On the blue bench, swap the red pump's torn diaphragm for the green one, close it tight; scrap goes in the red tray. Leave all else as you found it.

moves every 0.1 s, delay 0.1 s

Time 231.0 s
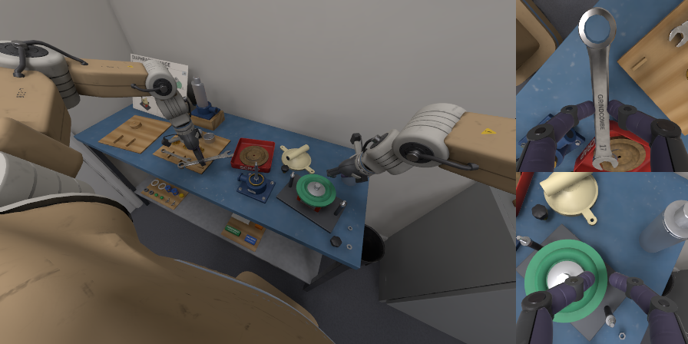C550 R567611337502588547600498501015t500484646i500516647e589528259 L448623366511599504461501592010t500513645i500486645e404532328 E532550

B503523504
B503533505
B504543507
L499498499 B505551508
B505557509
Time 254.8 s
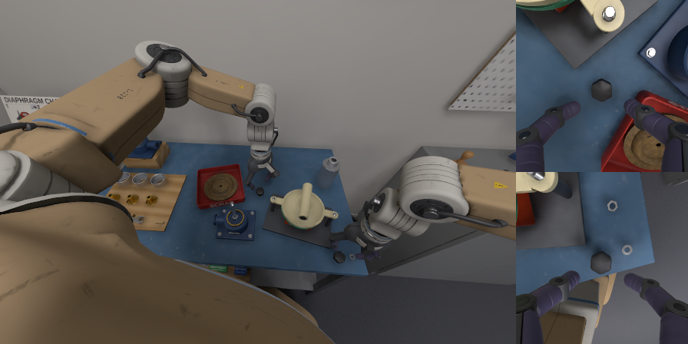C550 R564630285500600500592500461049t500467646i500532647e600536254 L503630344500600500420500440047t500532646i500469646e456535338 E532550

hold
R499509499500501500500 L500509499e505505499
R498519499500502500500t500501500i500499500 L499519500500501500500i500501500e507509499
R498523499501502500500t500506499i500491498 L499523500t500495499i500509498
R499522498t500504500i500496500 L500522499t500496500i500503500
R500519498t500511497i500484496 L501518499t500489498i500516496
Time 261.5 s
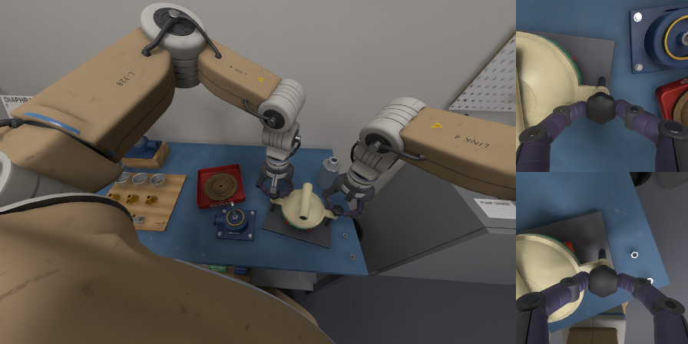C550 R562619312501600500578499438026t500480645i500522646e577532263 L514619326501600499403501524025t500520645i500478646e467523334 E532550

R501499498500557500500e497499501 L502500498501559500500
R501499498501555500500e499499499 L502500498501558500500
R501499498501556500500 L502500498500559500500t500463478i500552462
R501500498501557500500e499504499 L502500498500559500500
R501499498500556500500e498500501 L502500497500558500500
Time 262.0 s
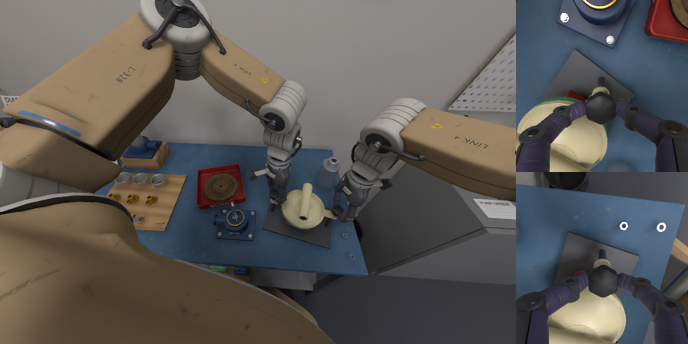C550 R562620312500600500489500401026t500480645i500522646e578533263 L515620326500600499472501596025t500520645i500478646e470519331 E532550

R501499498500555500500e499498500 L502500497500557500500e506498497
R501499498501555500500e501500499 L502500497500557500500
R501499498501556500500e501502500 L501500497500559500500e503503499
R501499498500555500500e499502501 L501499496501558500500
R501500498500555500500e500501500 L501500496500557500500e501505502
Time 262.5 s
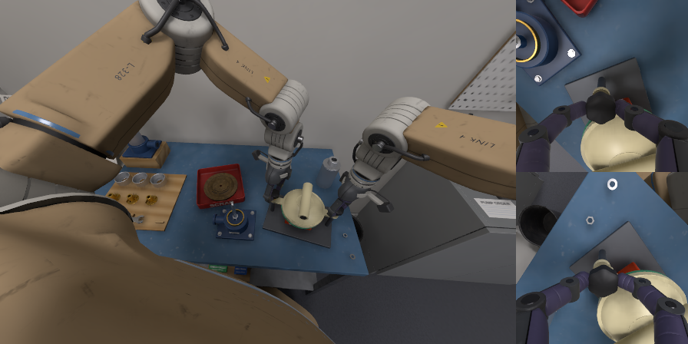C550 R562619311500600500411499455026t500480645i500522646e578532263 L515619326499600500567501575025t500520645i500478646e472516330 E532550

R501499498500557500500e501501500 L501500496500559500500e502502500
R501499498500556500500e501500500 L501500496500558500500e500503501
R501499497500556499500 L500500496500559500500e502500499
R501499498500556499500e499502500 L500500497500558500500e499503502
R501499498500556500500e499499500 L500500497500558500500
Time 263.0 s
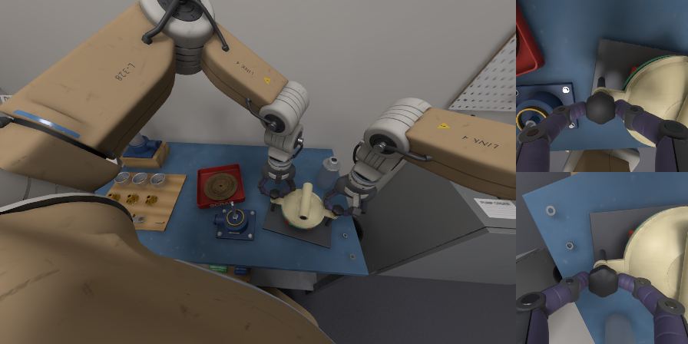C550 R562619311499600500419499559026t500480645i500522646e579532263 L515620325500600501596501472025t500520645i500478646e472516330 E532550

R501499498500556500500e499499500 L500500497500558500500e499502501
R501499498500556499500e498502501 L500500497500559500500
R500499498500555499500e498503501 L499500497500557500500e497504503
R500500498500553500500t500528486i500457475e498501501 L499500498500554500500t500471486i500544475
R501500497500534500500t500510497i500483495 L500500498499535500500t500490497i500517495e500504502
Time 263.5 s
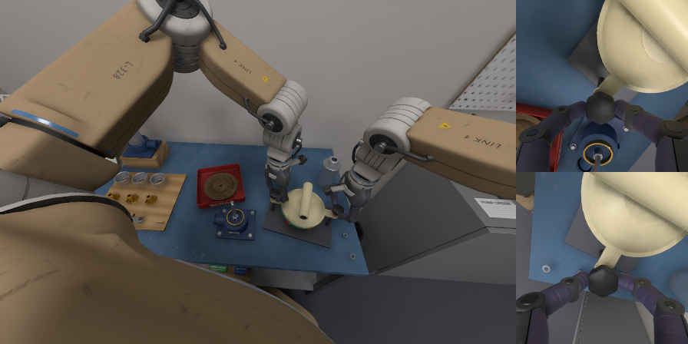C550 R561619311500600501504499600026t500480645i500522646e580532262 L515620325501600501528501404025t500520645i500478646e471516330 E532550

R501499497500514500500t500499500i500501500 Lt500501500i500499500
Rt500497500i500503500 L500500498500503500500t500503500i500498500
Rt500496500i500503500 Lt500504500i500497500
Ri500502500
hold
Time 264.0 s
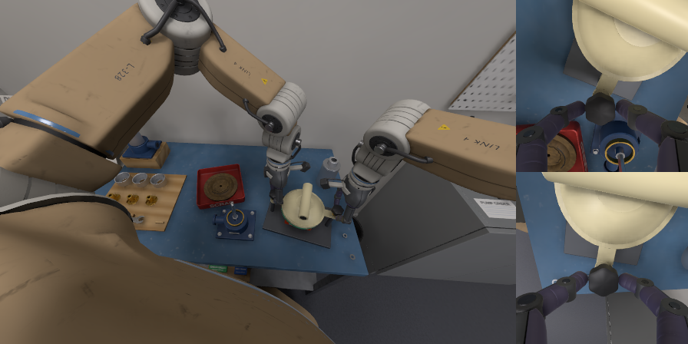C550 R562619311500600501516499599034t500476645i500526646e580532262 L515620325501600501514501401033t500524645i500474646e471516330 E532550

hold
R500499498500496500500t500498500i500501500 L500498498500496500500t500502500
R500499498500479500500 L500498499500479500500t500503500i500499500
R500499499500460500500t500498500 L500499499500460500500
R500498498500449500500t500498501 L500499499500449500500
R500498498500447500500e495488500 L500499499500447500500t500501501
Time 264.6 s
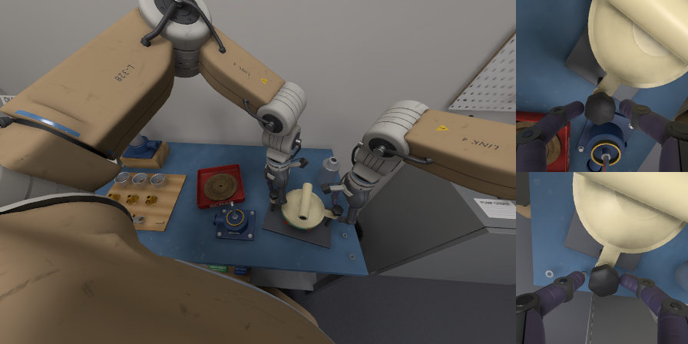C550 R561620311500600500487500599038t500473645i500527646e579530262 L515620325501600501542500409038t500527645i500473646e470518331 E532550

R500499498500447500500i500501500 L500498499500446500500
R501499499500447500500 L500499498500447500500
R501498499500447500500e498501501 L500499498500447500500
R500498498500446500500 L500499499500446500500
R500499498500448501500e500504501 L500498499500447500500
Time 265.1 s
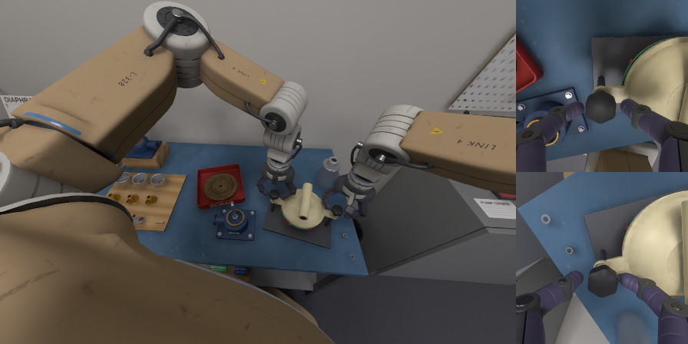C550 R562619311500600500412500547040t500471646i500528646e577526262 L515620325500600500598500482039t500528646i500473646e469523333 E532550

R500499498500448500500 L500499499500448500500
R500499498500448500500e499503501 L500499499500448501500
R500499498501446500500e498504501 L500499498500447501500e502501499
R501499499500447500500e499503501 L500498498500447500500
R501498498500447500500e497503501 L501498499500447500500e501501500
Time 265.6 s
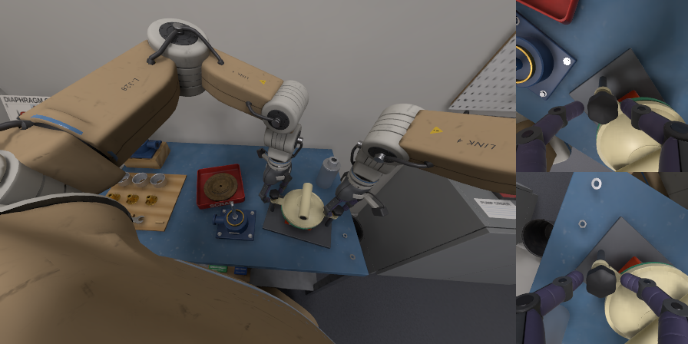C550 R562619311500600500410500456040t500471646i500528646e577526262 L515620325499600500572501569039t500528646i500473646e468527334 E532550

R500499498500447500500e498503501 L500499499500447500500e502499499
R500499498500447500500e498502501 L500499499500447500500
R500499498500447500500e498502501 L500498498500447500500
R500498499500447500500e498502501 L500498498500447500500e501500500
R500499499501448500500e499501500 L500499499500448500500
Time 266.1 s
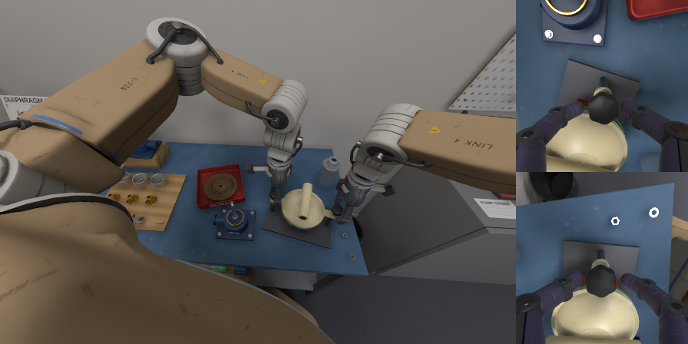C550 R562619311500600499494499400040t500471646i500528646e576526262 L515620325500600499475501597039t500528646i500473646e467527334 E532550

R500499498501447500500e499501500 L500499499500447500500e501500500
R501499498500448500500e500503501 L499499499500448500500e501498499
R501498499500450500500 L500497499500450500500
R500499498500468500500 L500499498500468500500
R500498498 L500499499500487500500
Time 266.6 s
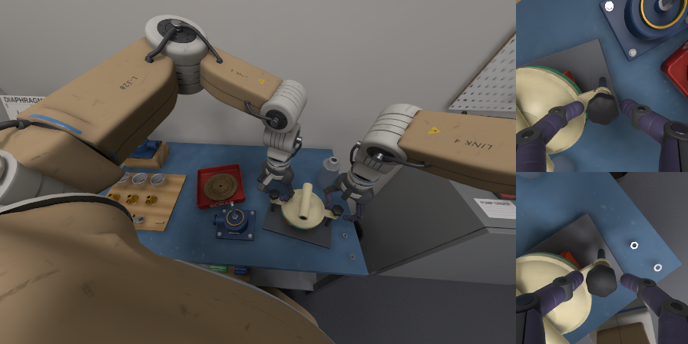C550 R562619311501600500575499433040t500471646i500528646e576525262 L515620325500600499409501541039t500528646i500473646e467527334 E532550

R500498498500498500500
Rt500505500i500495501 Lt500495500i500504500
Ri500491501 L500498498
Rt500505500i500495500 Lt500495500i500504500
Rt500506500i500494500 Lt500500499i500504500
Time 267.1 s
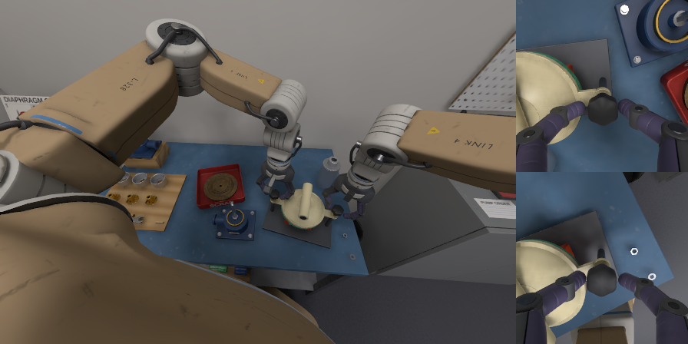C550 R562619311501600500578499437033t500475646i500524647e576525262 L515620325500600499407501536033t500525646i500475646e467527334 E532550

Rt500509497i500487495 Lt500501500i500504501
Rt500523490i500466484 Li500504500
Rt500534481i500452468 Lt500484495i500520492
Rt500532483i500455472 Lt500469486i500540477
Rt500531484i500455473 Lt500460477i500551462
Li500550463
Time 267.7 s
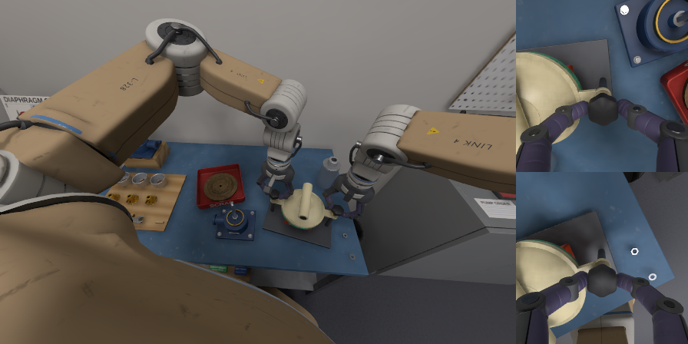C550 R561619311501600500578499437026t500479645i500521646e576525262 L515620325500600499407501537026t500523646i500480646e467527334 E532550

Li500551463
Rt500530485i500456474 Lt500462478
Li500551462
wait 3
R501497498
hold
hold
R501497498501523500500 L500498498500521500500
R501497498501546500500 L500498498500543500500e504491497
R501497498500556500500 L501498498500552500500
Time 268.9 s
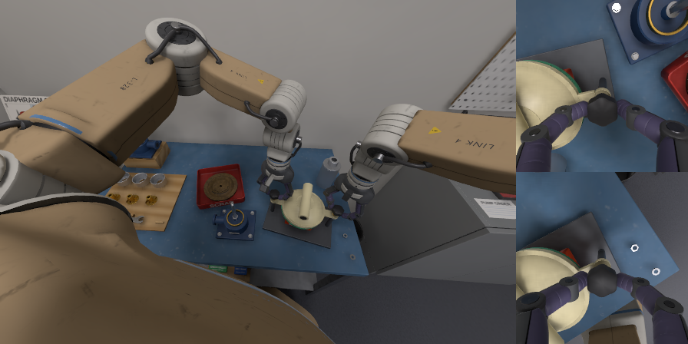C550 R562619311501600500554500416026t500479645i500521646e577527262 L515620325501600499421501562025t500522645i500480646e467526334 E532550

R501497498500557500500 L501498498501553500500
R501497498500558500500 L501498499501554500500
R501497498500557500500 L501498499500553500500
R501497498500558500500e498504501 L501498499500553500500e507491495
R501497498500558500500e497499500 L501498499501553500500
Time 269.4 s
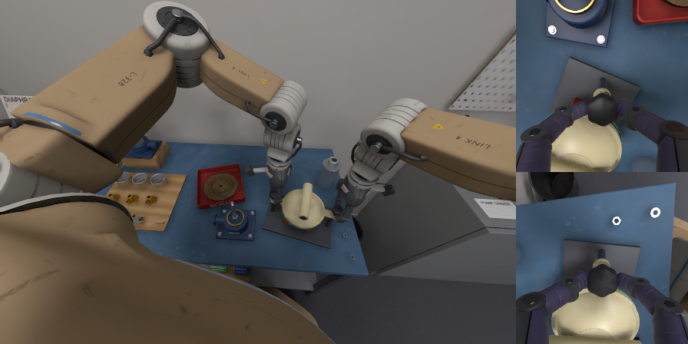C550 R562620311500600499466499406026t500479645i500521646e578532263 L515620325500600499495501600025t500522645i500480646e469523333 E532550

R501497498500556500500e498499501 L501498498501553500500
R501497498500557500500e498502500 L501498498500553500500
R501497498500558500500e498501499 L501497498500554500500
R501497498500557500500e499500501 L501498498500553500500
R501497498500557499500e499499500 L501498498500553500500e502499500
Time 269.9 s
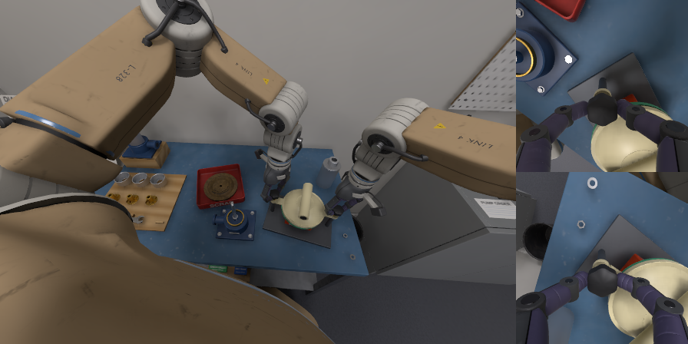C550 R562620311499600499400499490026t500479645i500521646e579532263 L514620325499600500584501555025t500522645i500480646e472516330 E532550

R501497498500557499500e498499501 L501498498500553500500
R501497498500558500500e499501500 L501498498500554499500e499503501
R501497498501557500500e501503500 L501498498500553499500
R501498498500558500500i500457475e498500501 L501498498500553500500e499501502
R501497498500558500500e498498501 L501498497501553500500
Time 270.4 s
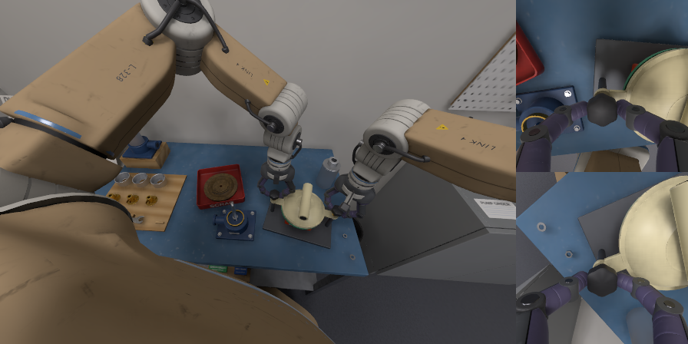C550 R562620311499600500432499573026t500479645i500521646e579533262 L515621325500600500596500473025t500521645i500480646e472517330 E532550

R501497498500558500500e497499501 L501498498500554500500e501501499
R501497498500553499500 L501498498500553500500e498503502
R501497498500534499500 L501497498500553499500
R501497498500514500500t500523490i500465483 L501498498500550500500t500470485i500543474
Rt500508497i500487496 L501498498500532500500t500489496i500517494
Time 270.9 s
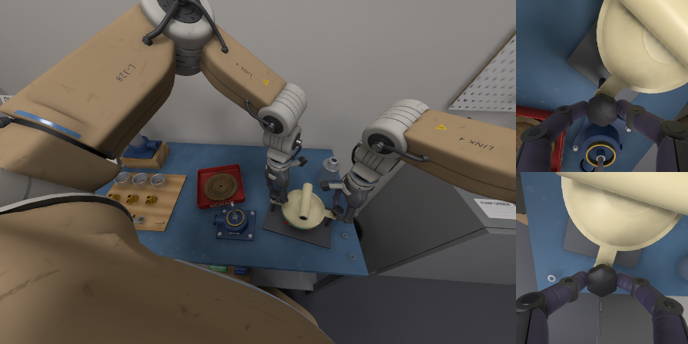C550 R562620311500600500508500600026t500479646i500521646e579533262 L515620325500600501526501403025t500522645i500479646e472516329 E532550

Rt500499500i500501500 Lt500501500i500499500
Rt500497500i500503500 Lt500503500i500498500
Rt500496500i500505500 L500498498t500504500i500497500
R500499498t500495500i500506500
Rt500497500i500504500 Lt500501500
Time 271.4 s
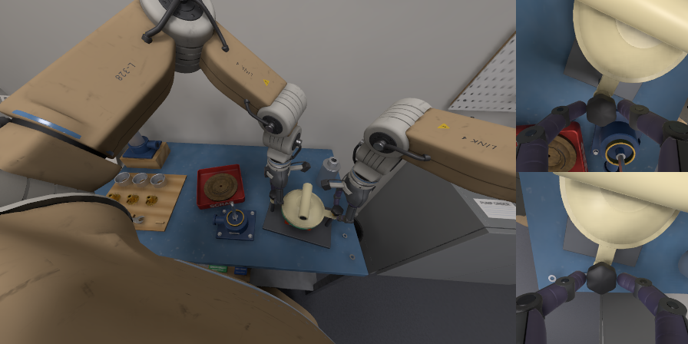C550 R562620311500600500508500600037t500473646i500526647e579533263 L515620325501600501515501401034t500526645i500475646e472515329 E532550

Lt500499500
R500499497500496500500 L500498499500497500500t500499500
R500499497500479500500 L500498499500479500500
R500498498501460500500e498490499 L500499499500459500500t500501500i500498500
R499498499501450500500 L500499499500449500500t500502500
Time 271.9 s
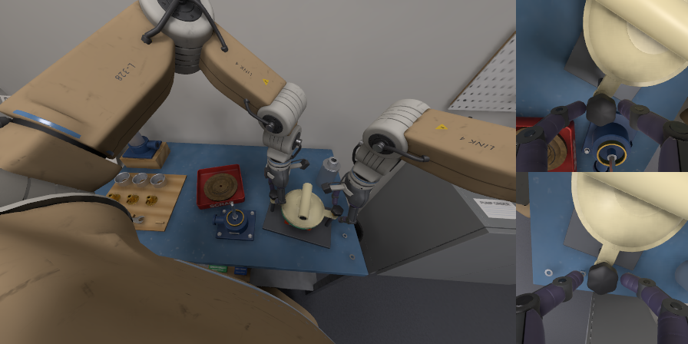C550 R562620311500600501480499598040t500472646i500528647e579531263 L515620325500600501542500409034t500525645i500474646e471517330 E532550

R500498498500447500500 L500499498500447500500
R500498498500447500500 L500498498500448500500t500501501
R500499498500448500500 L499499498500448500500t500501501i500499500
R500499498500447500500 L500499499500447500500
R500498498500447500500e497500501 L500499499500447500500t500501500e501508501
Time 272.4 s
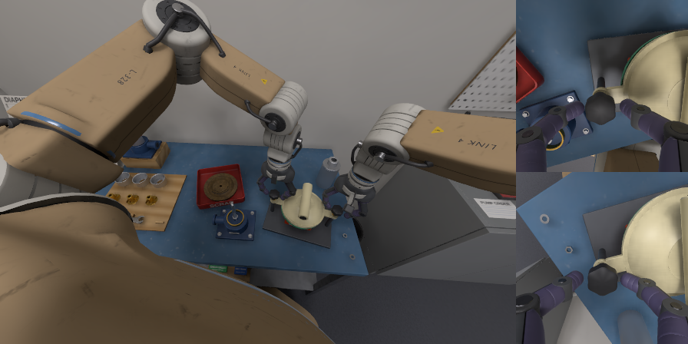C550 R562620311500600500408500540040t500472646i500528647e577526262 L515620325500600500598500482039t500528646i500472646e469522333 E532550

R500498498500447500500 L500498498500447500500
R501499498500448500500e499504501 L500498498500447500500
R500499498500446500500e499504501 L500499499500446500500
R500499498500447500500e499504501 L500499499500447501500
R500498498500446500500 L500498498500447501500
